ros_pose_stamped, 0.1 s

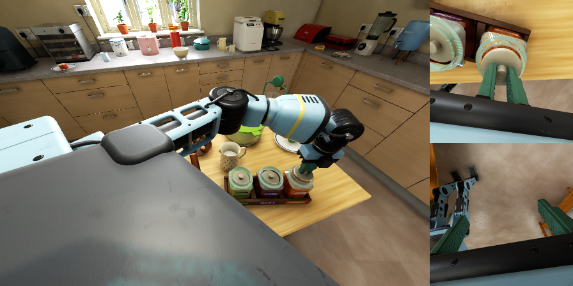R 285 -460 351, -23 0 -97, 0 -100 0, 110. L 547 2 169, -1 0 -100, 70 -72 0, 17. Base. Head 42 46. Camera 104 54 620, 52 46 -72, 67 -74 0
right_pose: {position: {x: 0.2852, y: -0.4599, z: 0.3512}, orientation: {x: 0.993, y: 0.001, z: -0.115, w: 0.001}}
right_gripper: {position: 0.1100}
left_pose: {position: {x: 0.5468, y: 0.0023, z: 0.1690}, orientation: {x: 0.926, y: 0.376, z: -0.006, w: 0.000}}
left_gripper: {position: 0.0168}
base: {forward: 0.0000, left: 0.0000, turn_left: 0.000}
head: {pan: 0.732, tilt: 0.804}

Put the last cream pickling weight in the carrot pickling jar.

right_pose: {position: {x: 0.2852, y: -0.4600, z: 0.3512}, orientation: {x: 0.993, y: 0.001, z: -0.115, w: 0.001}}
left_pose: {position: {x: 0.5468, y: 0.0023, z: 0.1550}, orientation: {x: 0.927, y: 0.376, z: -0.006, w: 0.000}}
left_gripper: {position: 0.0099}
base: {forward: -0.0002, left: 0.0001, turn_left: 0.000}
head: {pan: 0.731, tilt: 0.804}
